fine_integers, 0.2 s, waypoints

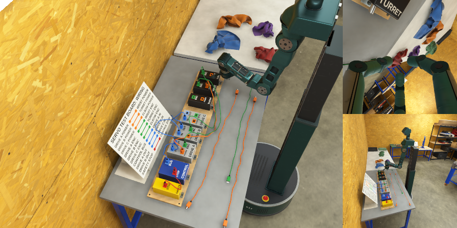R 384 -194 147, 4 -81 -59, 17 -58 80, 32, tips 0 -24 152, 21 12 152, -21 12 152. Base. Camera 5 1258 1556, 31 -54 -78, -90 -44 -5
38365,-19372,14687,21931,2103,-445,3192,0,-2432,15212,2116,1222,15237,-2080,1201,15224,0,0,0

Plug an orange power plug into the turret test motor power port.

37395,-19054,14018,21048,5182,-533,3204,0,-2441,15211,2137,1203,15232,-2102,1182,15220,13,0,3
